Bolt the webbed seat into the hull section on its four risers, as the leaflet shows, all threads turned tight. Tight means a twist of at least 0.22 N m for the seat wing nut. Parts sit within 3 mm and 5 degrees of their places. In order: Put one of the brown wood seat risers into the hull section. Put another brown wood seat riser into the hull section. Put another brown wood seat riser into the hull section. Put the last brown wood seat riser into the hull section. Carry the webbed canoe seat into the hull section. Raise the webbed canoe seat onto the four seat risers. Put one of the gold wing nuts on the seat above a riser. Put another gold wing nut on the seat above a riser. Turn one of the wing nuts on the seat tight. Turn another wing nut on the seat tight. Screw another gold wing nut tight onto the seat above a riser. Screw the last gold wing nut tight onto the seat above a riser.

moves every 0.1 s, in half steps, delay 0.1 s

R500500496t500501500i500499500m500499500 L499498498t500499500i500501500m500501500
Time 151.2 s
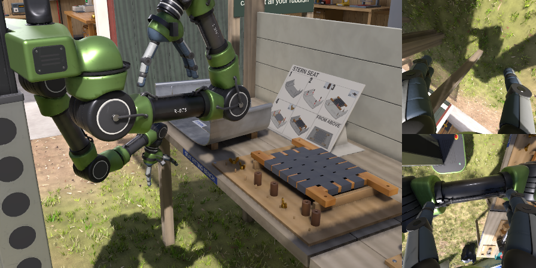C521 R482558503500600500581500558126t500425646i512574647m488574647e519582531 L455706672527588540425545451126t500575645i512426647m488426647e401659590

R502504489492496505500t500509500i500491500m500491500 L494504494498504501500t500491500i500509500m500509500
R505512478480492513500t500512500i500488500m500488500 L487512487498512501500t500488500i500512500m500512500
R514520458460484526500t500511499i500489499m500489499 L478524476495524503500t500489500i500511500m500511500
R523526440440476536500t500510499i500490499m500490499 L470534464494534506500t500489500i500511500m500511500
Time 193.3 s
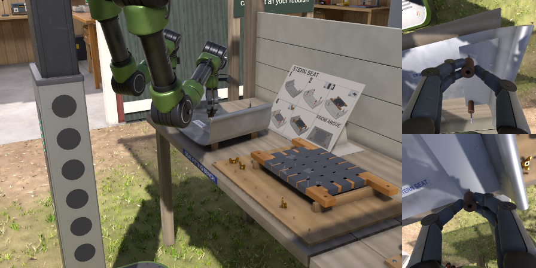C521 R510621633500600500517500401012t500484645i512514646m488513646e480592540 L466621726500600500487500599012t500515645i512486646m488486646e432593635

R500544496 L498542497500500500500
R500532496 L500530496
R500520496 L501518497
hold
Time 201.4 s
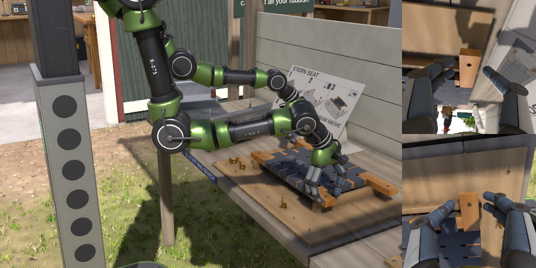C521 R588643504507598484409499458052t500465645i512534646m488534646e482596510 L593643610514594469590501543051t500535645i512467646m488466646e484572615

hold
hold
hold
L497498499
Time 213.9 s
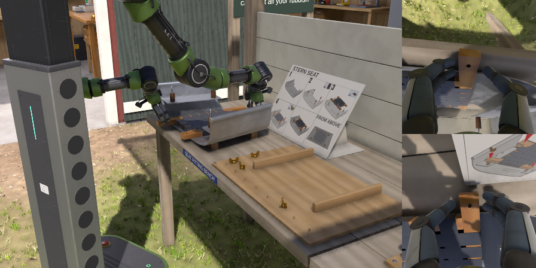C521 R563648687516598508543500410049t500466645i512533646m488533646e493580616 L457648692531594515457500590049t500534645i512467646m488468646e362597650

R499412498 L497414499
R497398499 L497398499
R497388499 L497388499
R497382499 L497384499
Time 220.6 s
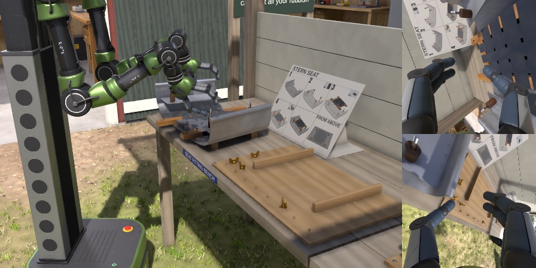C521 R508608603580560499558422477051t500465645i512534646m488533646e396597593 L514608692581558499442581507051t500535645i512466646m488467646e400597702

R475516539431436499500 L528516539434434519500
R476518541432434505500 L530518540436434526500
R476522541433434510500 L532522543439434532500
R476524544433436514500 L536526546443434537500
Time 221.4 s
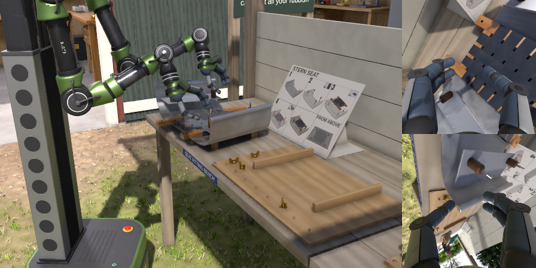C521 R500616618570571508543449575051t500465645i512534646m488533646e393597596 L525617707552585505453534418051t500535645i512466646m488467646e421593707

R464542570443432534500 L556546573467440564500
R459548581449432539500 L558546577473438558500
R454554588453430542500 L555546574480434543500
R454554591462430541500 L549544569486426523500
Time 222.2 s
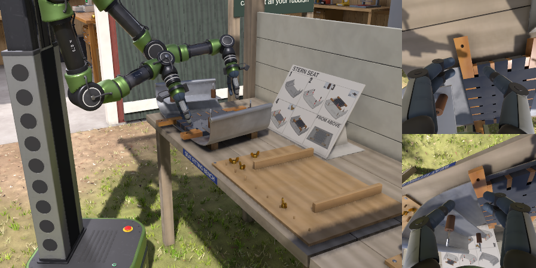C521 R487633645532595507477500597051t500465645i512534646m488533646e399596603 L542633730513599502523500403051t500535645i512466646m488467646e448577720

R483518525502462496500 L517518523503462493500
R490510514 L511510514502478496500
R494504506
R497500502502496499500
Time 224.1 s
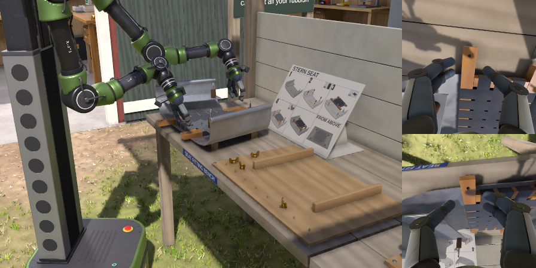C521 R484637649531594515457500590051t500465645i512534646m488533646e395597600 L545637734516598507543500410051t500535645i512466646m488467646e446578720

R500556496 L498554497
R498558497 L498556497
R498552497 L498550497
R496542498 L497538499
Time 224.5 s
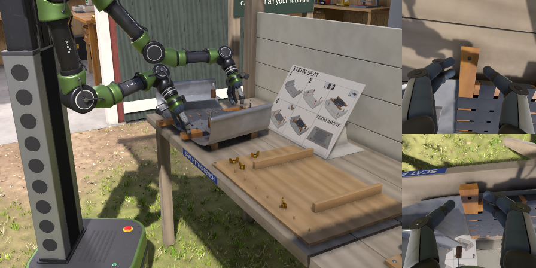C521 R484646649531594515457500590051t500465645i512534646m488533646e394597600 L545646733516598508544500410051t500535645i512466646m488467646e446578720

R496530498 L497528499
R497518499 L497516499
hold
hold
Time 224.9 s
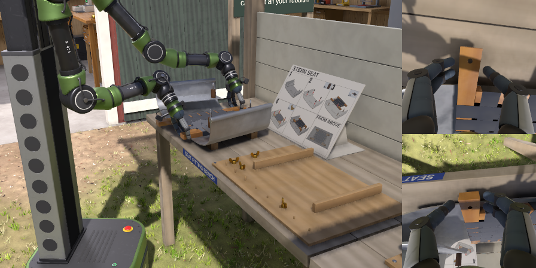C521 R484651648531594515457500590051t500465645i512534646m488533646e394597599 L545651733516598508544500410051t500535645i512466646m488467646e447578720

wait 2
Rt500504500i500495500m500495500 Lt500496500i500505500m500504500
hold
Rt500504500i500495500m500495500 Lt500496500i500505500m500504500
Rt500504500i500495500m500495500 Lt500496500i500505500m500504500
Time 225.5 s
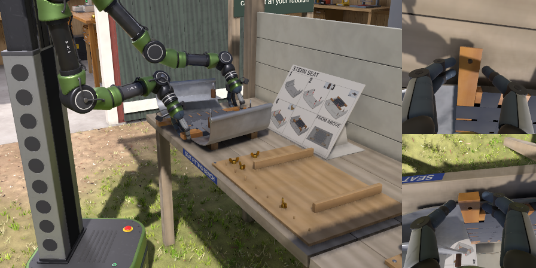C521 R484651649531594515457500590045t500468645i512531646m488530646e394597599 L545651733516598508544500410046t500532645i512470646m488469646e447578720

Rt500504500i500495500m500495500 Lt500496500i500505500m500504500
Rt500504500i500495500m500495500 Lt500496500i500505500m500504500
Rt500504500i500495500m500495500 Lt500496500i500505500m500504500
Rt500504500i500501500m500501500 Lt500496500i500505500m500504500
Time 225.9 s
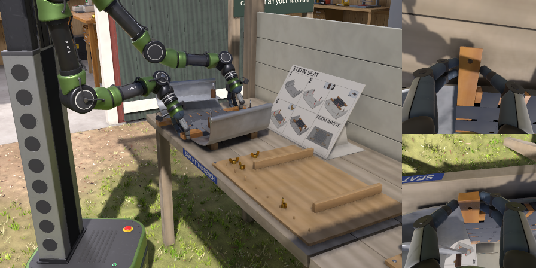C521 R484651649531594515457500590036t500472645i512526647m488526647e394597599 L545651733516598508544500410036t500527645i512475646m488474646e447578720

Rt500500501i500499500m500499500 Lt500501500i500499500m500504500
Rt500511497i500491498m500491498 Lt500499500i500501500m500499500
Rt500522491i500481494m500481494 Lt500488496i500510497m500507498
Rt500529486i500476491m500475491 Lt500476491i500519494m500516495
Lt500470487i500524491m500523492
Rt500528487i500475491m500475491 Li500524491
hold
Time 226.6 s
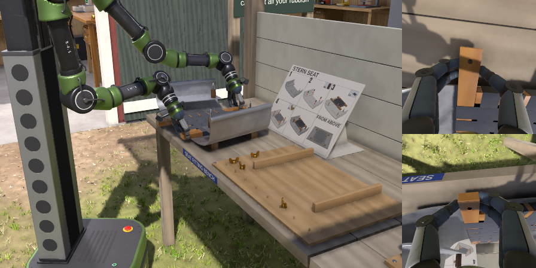C521 R484651649530594515457500590029t500477644i512523646m488523646e394597599 L545651733516598508544500410030t500524644i512477646m488477646e447578720

Li500524491
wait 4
L499494498
hold
hold
R499484498 L497482499
R499468498 L497466499
R499446498 L497444499
R496426498 L497424499
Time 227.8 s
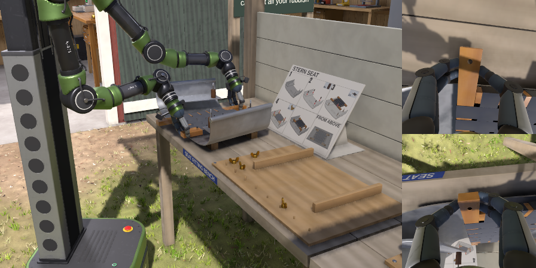C521 R484649649530594515457500590029t500477644i512523646m488524646e394597599 L545648733516598508544500410030t500524644i512477646m488477646e446578720

R496404498 L497402499
R496386498 L496384498
R499372498 L497370499
R501366497 L496364500500498500500
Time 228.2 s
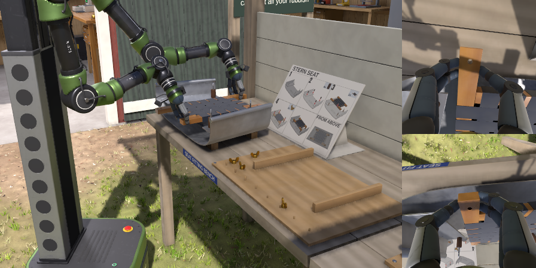C521 R484633649531594515456500590029t500477644i512524647m488524646e394597600 L545633733516598507544500410030t500524644i512477646m488477646e445579719

R513378491500492500500 L485376510500490500500
R526398486500482500500 L467396523501482502500
R542426485500470500500 L448424541501470502500
R551450491500462500500 L433448555501462502500
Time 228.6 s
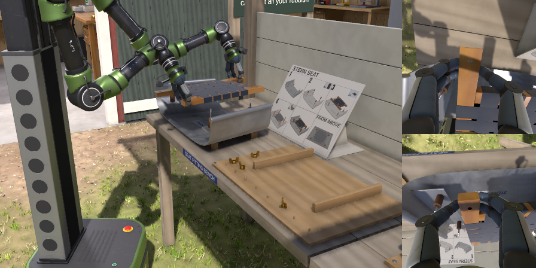C521 R487614647529594517451500587029t500477644i512523647m488524646e399596603 L542614736516598509549500413030t500524644i512477646m488477646e445579720

R560470502499458498500 L422470567500458500500
R563484510499458498500 L418484569500458500500
R567492519501458497500 L414492569500456500500i500525490m500523491
R567496524502458499500 L413496565500456500500
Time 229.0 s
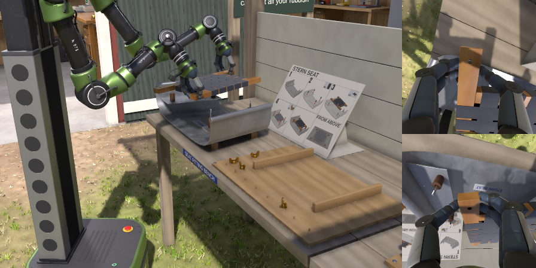C521 R497609648525594523432500573029t500477644i512523647m488523646e405595605 L530609747513598512568500427030t500524644i512477646m488477646e437584721

R568496528502456499500 L412496559500456500500
R568496532502456499500 L411496554501456502500
R568496540502456499500 L411496550501456502500
R568496544502458499500 L410496545501456502500
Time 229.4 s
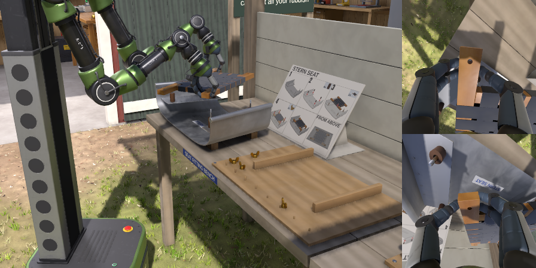C521 R508609653518594529415500553029t500477644i512523647m488523646e413592608 L515609757510598515585499447030t500524644i512477646m488477646e426589721

R569496549500458500500 L410498538500456500500
R567496552502458499500 L410498534500456500500
R564496556502458499500 L413498527500458500500
R560496557502460499500 L420496523501460502500
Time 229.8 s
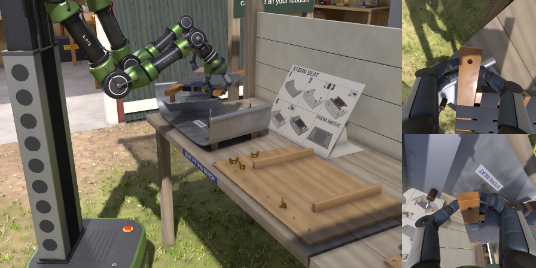C521 R520610662510594532405499531029t500477644i512523647m488523646e424587612 L501609764506598517595499470030t500524644i512477646m488477646e417593719

R553496554501464497500 L430496516501464502500
R545496547502470499500 L441496512500470500500
R534496538502478499500 L452496507500476500500
R523494528500484500500 L464496504500482500500
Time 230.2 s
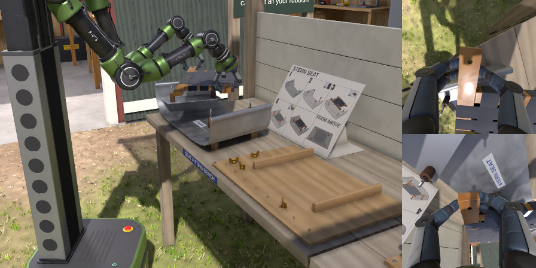C521 R529610671503594534401500511029t500477644i512523647m488523646e434581616 L489609768502598517599500489030t500524644i512477646m488477646e409595716

R511494517t500527488i500475490m500474490
R504496507 L487496499
hold
R499496498502500499500
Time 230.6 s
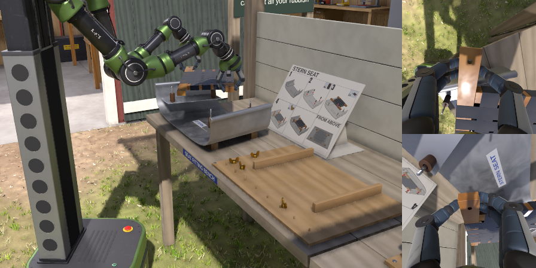C521 R532609674501594534400500505029t500477644i512523647m488523646e438578619 L486609768501598518600500496030t500524644i512477646m488477646e407595714

hold
hold
L499496498
B501498502
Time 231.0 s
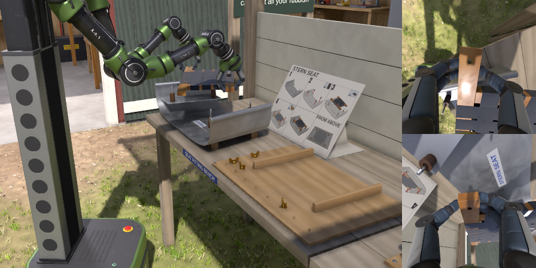C521 R532609674502594534400500505029t500477644i512523647m488523646e438578618 L486609768501598518600500496030t500524644i512477646m488477646e406595714

B503492506
L498496497 B507482513
B510473520
B514464527
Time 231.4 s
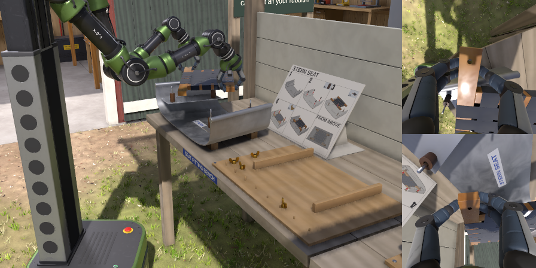C521 R532609674501594534400500502029t500477644i512523647m488523646e439578616 L484609767501599517600500498030t500524644i512477646m488477646e406595711

B517457532
R498496497 B520450537
B522445541
B524441545
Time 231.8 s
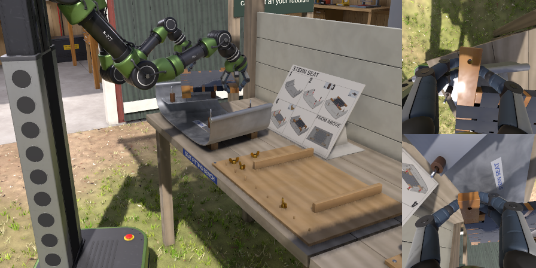C521 R536609670497594534400500492029t500477644i512523647m488523646e449578604 L479609757499598518600500508030t500524644i512477646m488477646e407595696

B526439548
Lt500473489m500524491 B527437549
B527437548
B526438547
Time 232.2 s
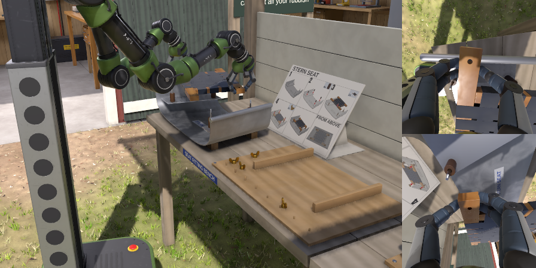C521 R542609667492594533402500478029t500477644i512523647m488523646e465578590 L473609745496598517597500523030t500524644i512477646m488477646e410595674

B524441546
B523444543
B521449538
B518455534
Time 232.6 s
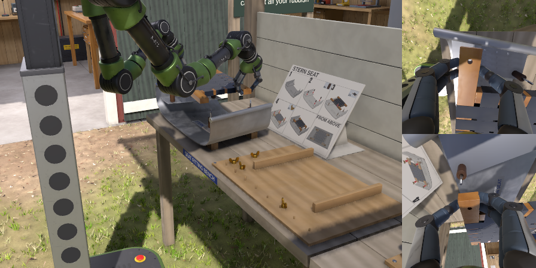C521 R548609664488594532406500465029t500477644i512523647m488523646e482578577 L469609732494598517593500536030t500524644i512477646m488477646e417595654

B514463529
B511471522
B508480515
B504489509
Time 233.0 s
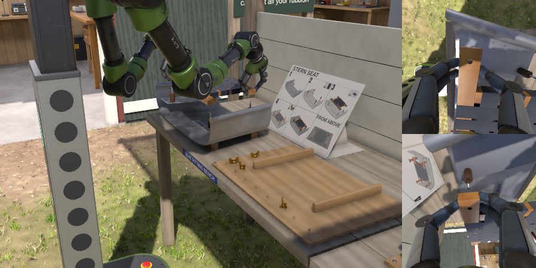C521 R552609663485594531409500458029t500477644i512523647m488523646e494578570 L468609725493598516590500543030t500524644i512477646m488477646e422595641

hold
hold
hold
hold
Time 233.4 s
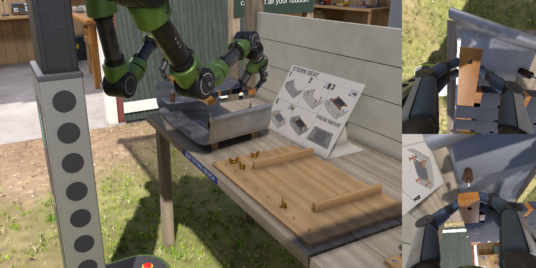C521 R552609664485594531410500457029t500477644i512523647m488523646e496578569 L467609724493598516590500544030t500524644i512477646m488477646e423595639

hold
hold
hold
hold
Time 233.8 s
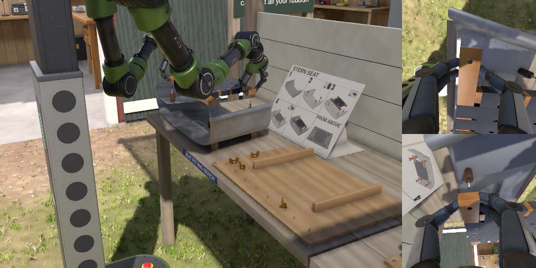C521 R552609663485594531410500457029t500477644i512523647m488523646e496578570 L467609724492598516590500544030t500524644i512477646m488477646e423595639

hold
R501506490 L501508490
R503516482 L504518483
R502520477500502500500 L504522481
